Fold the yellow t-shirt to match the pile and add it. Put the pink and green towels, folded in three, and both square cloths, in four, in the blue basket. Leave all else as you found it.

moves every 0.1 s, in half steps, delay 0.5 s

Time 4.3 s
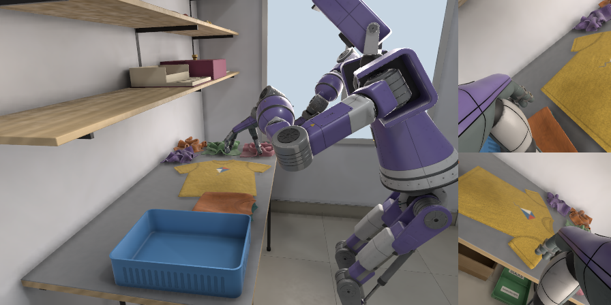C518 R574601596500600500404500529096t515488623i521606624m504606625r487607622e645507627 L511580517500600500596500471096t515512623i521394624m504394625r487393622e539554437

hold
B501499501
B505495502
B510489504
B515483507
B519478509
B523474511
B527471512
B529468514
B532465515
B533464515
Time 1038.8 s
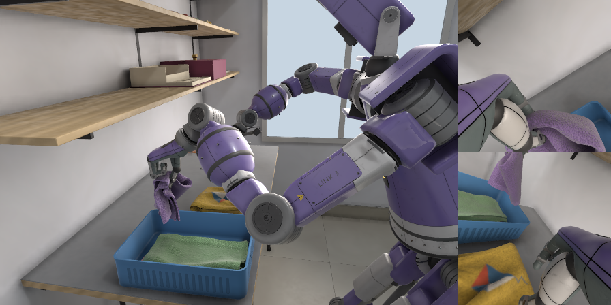C518 R487597509488599493413486453027t515517624i515576625m506544574r490540566e576519546 L453576436486599502598514488001t515466624i516445624m506455563r490457555e519571378

hold
hold
hold
hold
hold
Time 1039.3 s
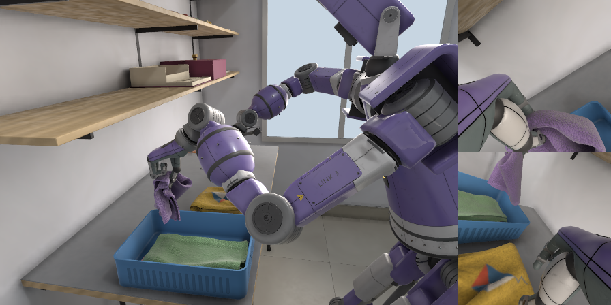C518 R487597509488599493413486453027t515517624i515576625m506544574r490540566e576519546 L453576436486599502598514488001t515466624i516445624m506455563r490457555e519571378

R493492485495494507500
R484482467492488512500
R481478459488484515500
R480478461488484515500
R482480462488484515500
R482480462488486515500
R481480459488486517500
R481480459489484517500
R482480462490484516500
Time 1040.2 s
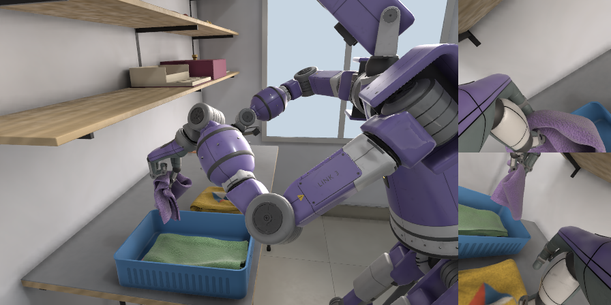C518 R483593501479597484420474446027t515517624i515576625m506544574r490540566e575524546 L453576436486599502598514488001t515466624i516445624m506455563r490457555e519571378

R483480464489486513500
R489488477493492508500
hold
R498500499499498502500
R500500500
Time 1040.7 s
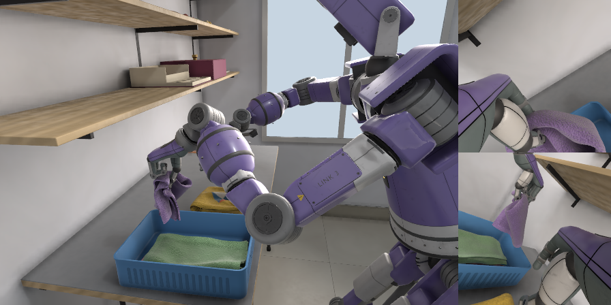C518 R478587490469591471433458439027t515517624i515576625m506544574r490540566e573533544 L453576436486599502598514488001t515466624i516445624m506455563r490457555e519571378

hold
hold
hold
hold
hold
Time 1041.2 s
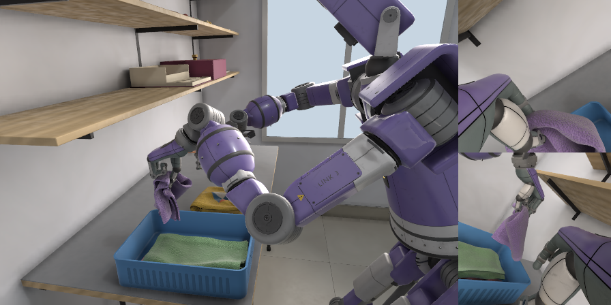C518 R476585487467588467438453437027t515517624i515576625m506544574r490540566e572536543 L453576436486599502598514488001t515466624i516445624m506455563r490457555e519571378

hold
hold
hold
hold
hold
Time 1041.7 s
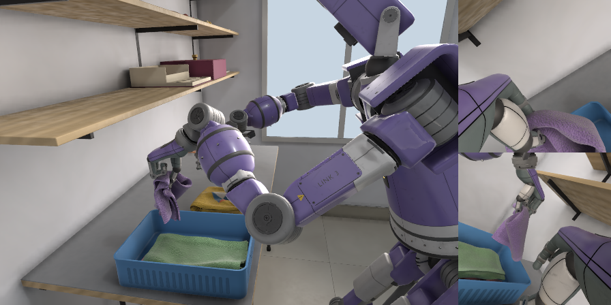C518 R476585486467588467438453437027t515517624i515576625m506544574r490540566e572536543 L453576436486599502598514488001t515466624i516445624m506455563r490457555e519571378

hold
hold
hold
hold
L488500487508496503500
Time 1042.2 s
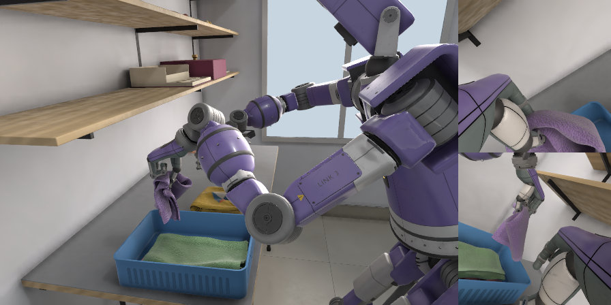C518 R476585486467588467438453437027t515517624i515576625m506544574r490540566e572536543 L453576436486599502598514488001t515466624i516445624m506455563r490457555e519571378

L473502473514490507500
L462504465516490510500
L457504461515490512500
L452506457515490512500
L448508456515490512500
L445506453516488510500
L445506453516488510500
L442506449517490512500t503478492
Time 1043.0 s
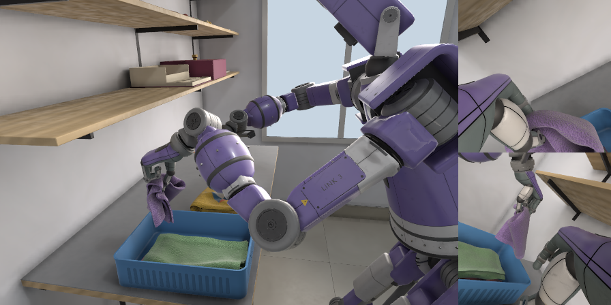C518 R476585486467588467438453437027t515517624i515576625m506544574r490540566e572536543 L446576430480598510598520495001t515466624i517445624m506455563r490457555e521573373

L444506450517490512500
L447506453515490512500
L450506457515490512500i504521491e499498485
L453506460515490512500e500498487
L457506461517488512500e500500494
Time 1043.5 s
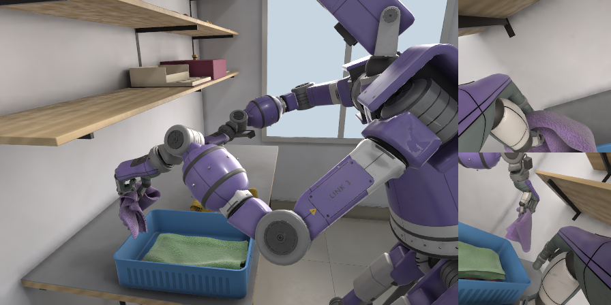C518 R476585486467588467438453437027t515517624i515576625m506544574r490540566e572536543 L431578419470593521595529508001t514466624i516445625m506455563r490457555e523574367

L465504468515488512500
L473506475516490510500t504478492
L481504483516490510500
L490504488515490512500
L496502494
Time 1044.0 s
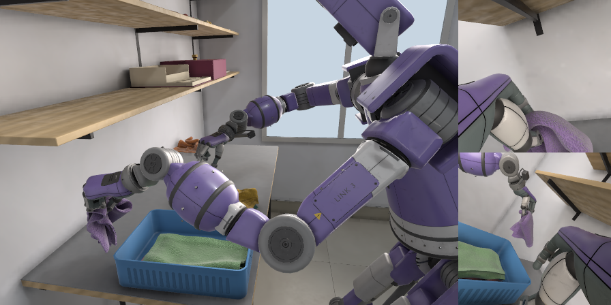C518 R476585486467588467438453437027t515517624i515576625m506544574r490540566e572536544 L417579407458585531590537521001t513465624i516444625m506455563r490457555e523573364

hold
Li504522490
hold
hold
hold
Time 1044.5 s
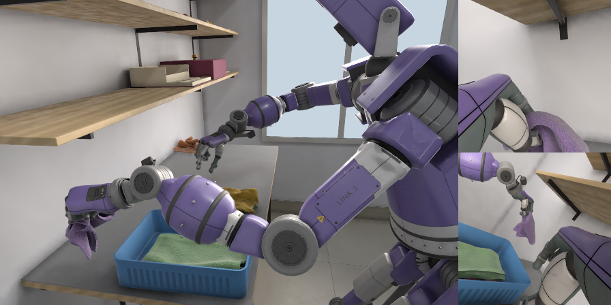C518 R476585486467588467438453437027t515517624i515576625m506544574r490540566e572536544 L411580402447576538584541535000t513465624i516444625m506455563r490457555e525576366

hold
hold
hold
hold
hold
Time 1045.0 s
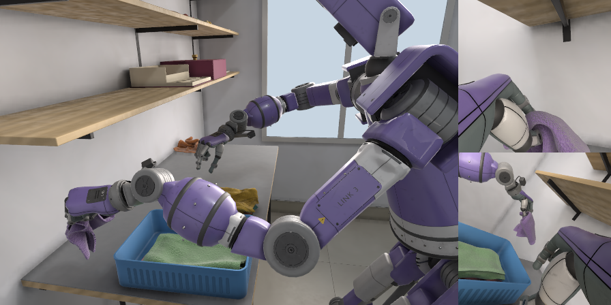C518 R476585486467588467438453437027t515517624i515576625m506544574r490540566e572536543 L411580402447576537584542535000t514464624i518444625m506455563r490457555e525576366

L519500494
L539500486
L554502481
L559502479
L561504479
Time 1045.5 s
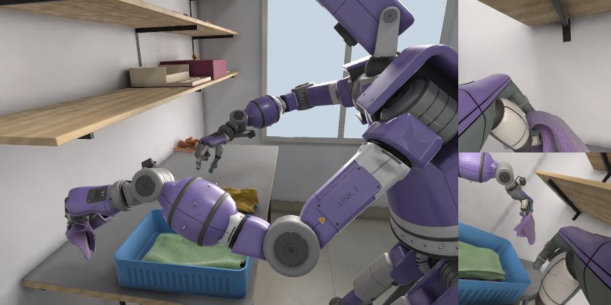C518 R476585486467588467438453437027t515517624i515576625m506544574r490540566e572536543 L411580402447576537584542535000t514464624i518444625m506455563r490457555e525576366

L559504479
L551504482
L541506487
L531516492
L519526494
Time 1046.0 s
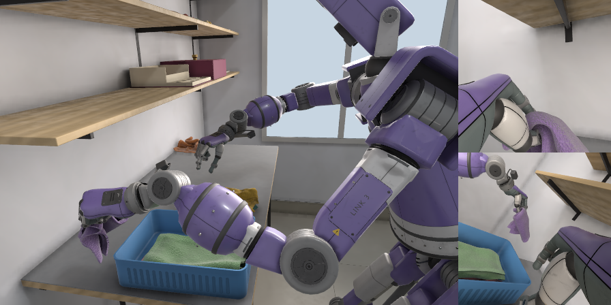C518 R476585486467588467438453437027t515517624i515576625m506544574r490540566e572536543 L423580398447576537584542535000t514464624i518444625m506455563r490457555e535583359

L514538497
L513546498e525512496
L510544501e522510499
L508538503e520510503
L507530509e516510510
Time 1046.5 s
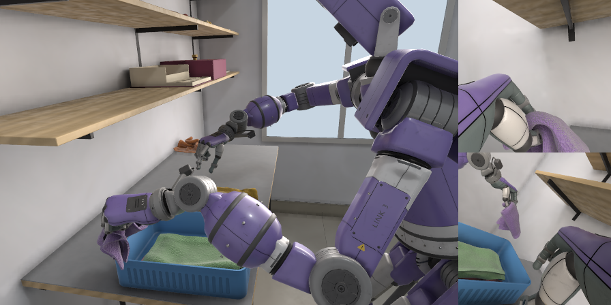C518 R476585486467588467438453437027t515517624i515576625m506544574r490540566e572536543 L434583394447576537584542535000t514464624i518444625m506455563r490457555e544587354

L510526514e514510514
L511520523e512512519
L513516530e511512523
L513514530e509510522
L510510525e508508520
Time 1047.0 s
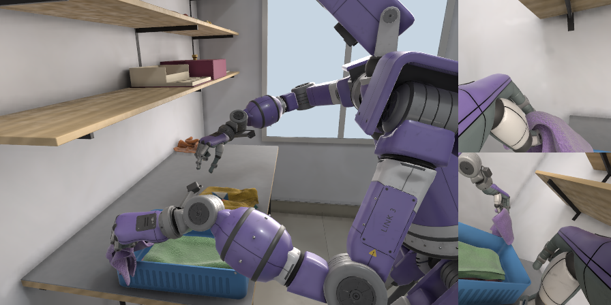C518 R476585486467588467438453437027t515517624i515576625m506544574r490540566e572536543 L437594394447576538584542535000t514464624i518444625m506455563r490457555e550590355

L505506515e504504512
Le501502504
hold
hold
hold
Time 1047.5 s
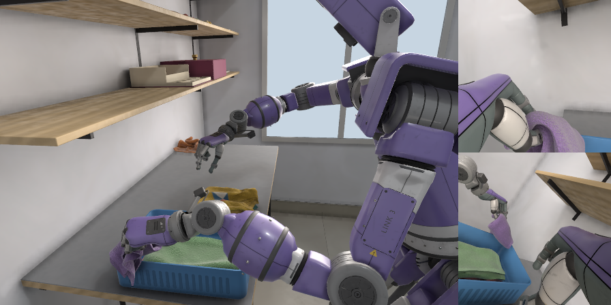C518 R476585486467588467438453437027t515517624i515576625m506544574r490540566e572536543 L440598401447576538584542535000t514464624i518444625m506455563r490457555e552593360

hold
L504506508
L508510518
L510512525
L511512527
L513516528
L515516529e512506519
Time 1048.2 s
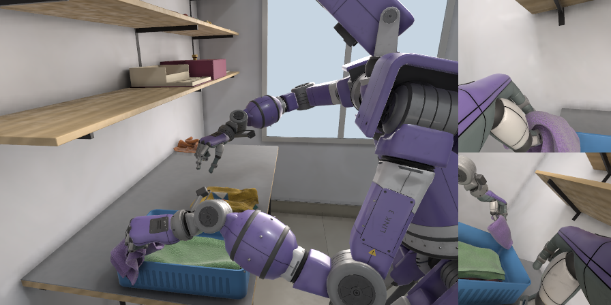C518 R476585486467588467438453437027t515517624i515576625m506544574r490540566e572536544 L441599402447576537584542535000t514464624i518444625m506455563r490457555e553593361

L515514529e507504509
L513514528e504502501
L514514526e505502504
L515514524e504500501
L517514525e503500497
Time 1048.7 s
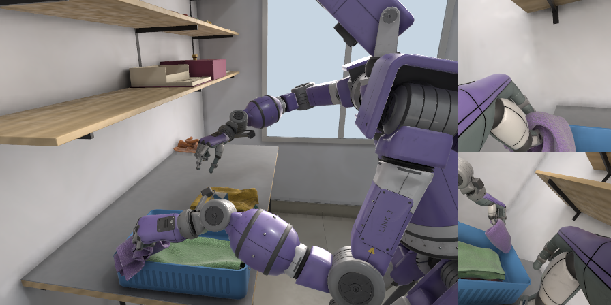C518 R476585486467588467438453437027t515517624i515576625m506544574r490540566e572536544 L444602409447576538584541535000t514464624i518444625m506455563r490457555e556595367

L517514523e504502499
L519514524e504502499
L517514523e501500496
L513510517e501500498
L510508514e505502504
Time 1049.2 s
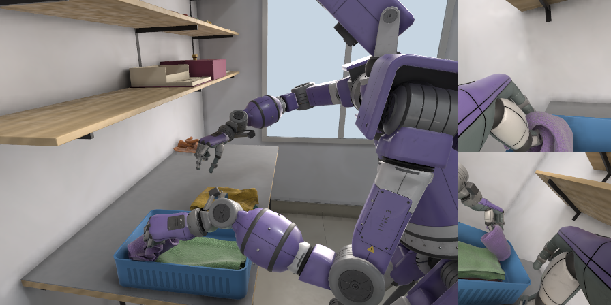C518 R476585487467588467438453437027t515517624i515576625m506544574r490540566e572536543 L448606416447576537584542535000t514464624i518444625m506455563r490457555e557596367

L507506509e504502506
Le501500503
hold
hold
hold
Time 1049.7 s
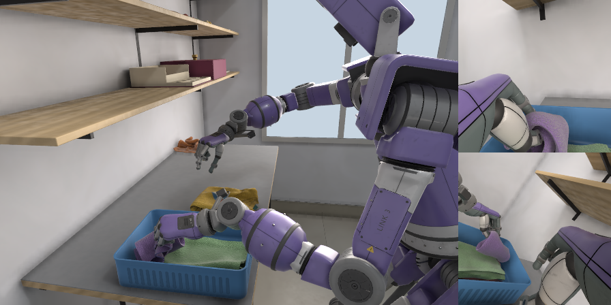C518 R476585486467588467438453437027t515517624i515576625m506544574r490540566e572536543 L452609422447576537584542535000t514464624i518444625m506455563r490457555e558596367

hold
L510500501
L518502504499502497500
L524502504498502495500
L522500504498502495500
L522502504497504497500
L522502504497504497500
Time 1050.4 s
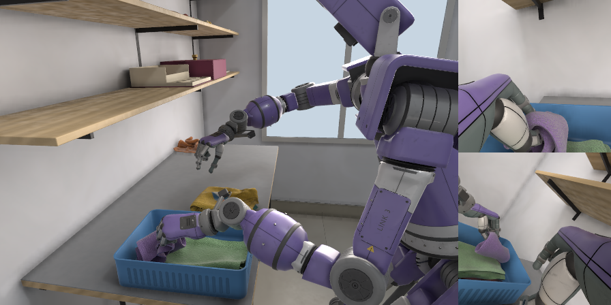C518 R476585486467588467438453437027t515517624i515576625m506544574r490540566e572536543 L453610422447576537584542535000t514464624i518444625m506455563r490457555e558596368

L522502504497502497500
L521502506498502495500
L523502506498504495500
L524500504497504497500e504500489
L522502504497502497500
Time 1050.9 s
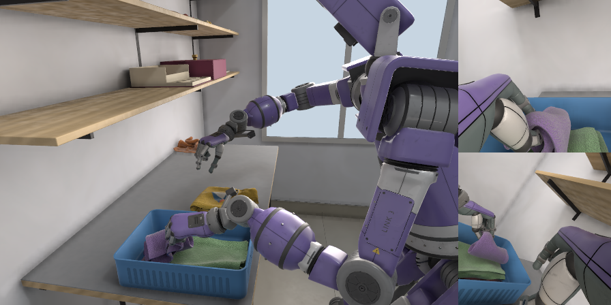C518 R476585486467588467438453437027t515517624i515576625m506544574r490540566e572536543 L459611423450579537586539532000t514465624i518444625m506455563r490457555e561597366

L520502503498502495500
R500500500 L522502504498504495500
L524502504495504496500
L524502504495504496500
L520500505
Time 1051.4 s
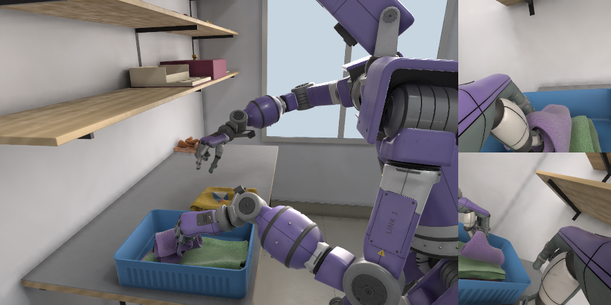C518 R476585486467588467438453437027t515517624i515576625m506544574r490540566e572536544 L465611425454581536588537529000t514465624i518444625m506455563r490457555e564597364

L512502502499502497500
hold
hold
hold
hold
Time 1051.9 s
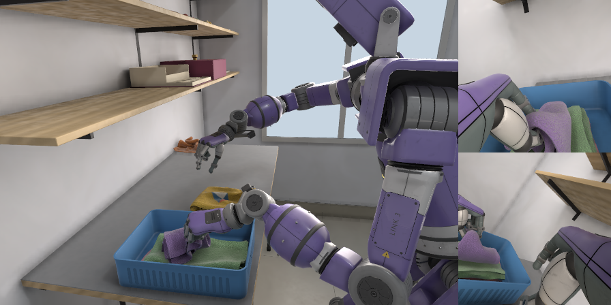C518 R476585486467588467438453437027t515517624i515576625m506544574r490540566e572536544 L471612426458584535590535525000t514465624i518444625m506455563r490457555e567598363

hold
L500482500498502493500
L502466501494504487500
L502454501491508484500
L504450499491508484500e449486499
L503444499493508485500
L504446501493508483500
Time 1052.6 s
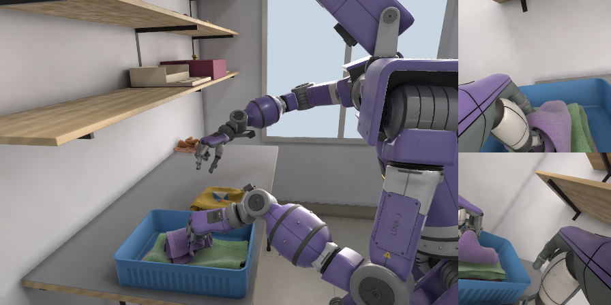C518 R476585486467588467438453437027t515517624i515576625m506544574r490540566e572536544 L472611426461585534591533524000t514465624i518444625m506455563r490457555e566597363

L504446501493508483500
L506450500493508485500
L506458500491508484500
L506466500492508482500
L504476499493508478500
